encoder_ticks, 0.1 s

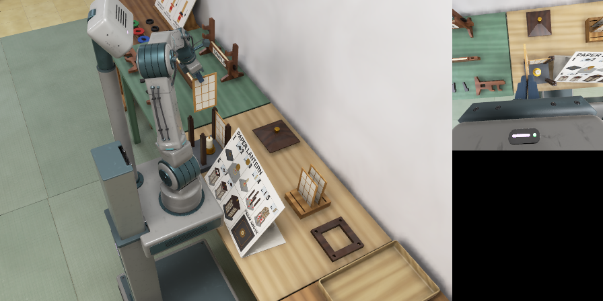R joints -107 12 -46 111 -14 51 70, 314 379 410, 38 0 -93, 0 -100 0, 3. Torso joints 596. Base. Camera -248 -878 1498, 32 59 -74, 89 -46 2
832,2182,1520,3317,1886,2623,2842,3,596,0,0,2048

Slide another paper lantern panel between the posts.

826,2173,1530,3323,1888,2621,2838,0,596,0,0,2048
